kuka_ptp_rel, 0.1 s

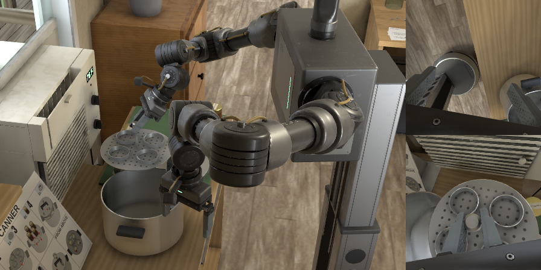R joints 45 43 -49 121 -77 -54 -55, 545 -242 267, 63 14 -77, 21 -98 0, 21. L joints 117 49 -118 133 -73 8 -139, 400 315 369, 0 0 -100, 77 -64 0, 110. Torso joints 904. Base. Camera 441 1367 1334, -6 -82 -56, -100 6 2

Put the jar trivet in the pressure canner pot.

R: PTP_REL {A1 4.65, A2 -3.29, A3 -6.67, A4 -0.53, A5 -1.87, A6 -1.13, A7 7.24}
R: GRIP(0.0)
L: PTP_REL {A1 0.05, A2 -0.02, A3 0.02, A4 0.02, A5 -0.02, A6 0.05, A7 0.03}
